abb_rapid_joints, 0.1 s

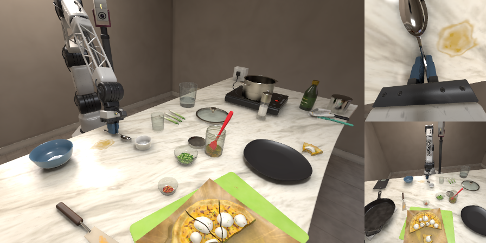R joints -35 -7 25 112 -16 37 -10, 584 357 20, 29 1 -96, 80 -55 24, 9. Camera 1360 640 508, -87 6 -49, 5 100 3
MoveAbsJ [-34.9,-6.7,24.8,112.0,-15.8,36.7,-10.1], vmax, fine, tool0;
g_MoveTo 8.8;

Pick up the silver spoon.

MoveAbsJ [-34.9,-7.0,24.3,111.8,-15.5,37.6,-10.5], vmax, fine, tool0;
g_MoveTo 0.2;
